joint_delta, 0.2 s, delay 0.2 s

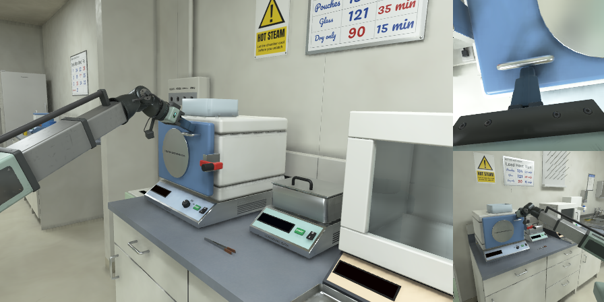R joints -69 112 153 114 -26 -54 27, 446 800 1193, 63 64 -44, -71 70 0, 0. Camera 664 -285 1276, -8 99 -15, 100 8 2

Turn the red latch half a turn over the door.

R499510490491499495497540
